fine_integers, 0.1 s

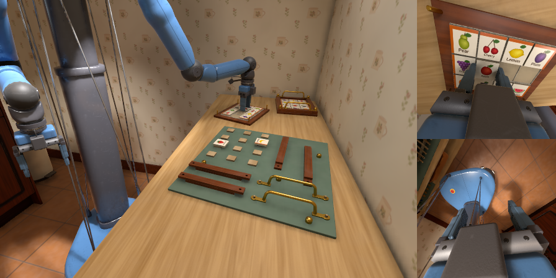R 159 -210 836, 0 0 -100, 0 -100 0, 94. L 145 706 833, 0 0 -100, 29 -96 0, 47. Base. Camera 945 -206 1233, -69 57 -44, 63 77 0
15942,-21012,83630,31412,5,3,9400,14500,70649,83257,31055,4667,-48,4729,0,0,0

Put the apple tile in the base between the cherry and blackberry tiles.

15936,-21023,83627,31414,5,3,9400,14502,70656,83228,31060,4674,-46,6229,-2,-11,0
